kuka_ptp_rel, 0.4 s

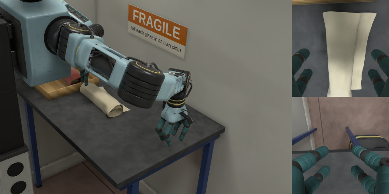R joints 75 92 -100 122 77 -69 -147, 340 -384 151, 0 0 -100, -100 0 0, 35, tips 18 -25 131, 19 25 131, -19 25 131, -19 -25 131. L joints 82 53 -112 113 -107 66 64, 397 201 109, 1 1 -100, 100 -3 1, 94, tips 18 55 131, 19 -55 131, -19 -55 131, -19 56 131. Torso joints 808. Base. Camera -395 -1102 896, 56 66 -50, 78 -62 5

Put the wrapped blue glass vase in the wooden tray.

R: PTP_REL {A1 0.00, A2 0.06, A3 0.00, A4 0.14, A5 -0.07, A6 -0.02, A7 0.09}
R: GRIP(34.6)
L: PTP_REL {A1 -2.61, A2 -5.96, A3 0.54, A4 -3.59, A5 -1.05, A6 -0.56, A7 3.00}
L: GRIP(94.1)
